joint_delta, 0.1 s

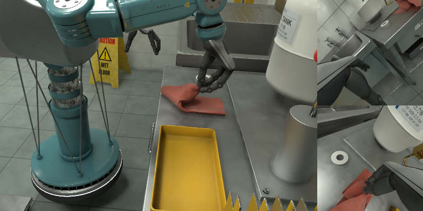R joints 71 52 -50 77 66 -88 16, 555 -393 917, -38 0 -92, 92 1 -38, 0, tips 15 39 125, 22 52 126, 4 48 126. L joints 68 5 -92 123 24 -115 103, 345 -35 863, 0 0 -100, -100 0 0, 96, tips 15 12 123, 21 -106 124, 4 -106 125. Torso joints 272. Camera 475 -1013 1241, -5 84 -54, 100 8 4

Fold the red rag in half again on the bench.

R537434482377480497447501t501515495i499491497m500495498
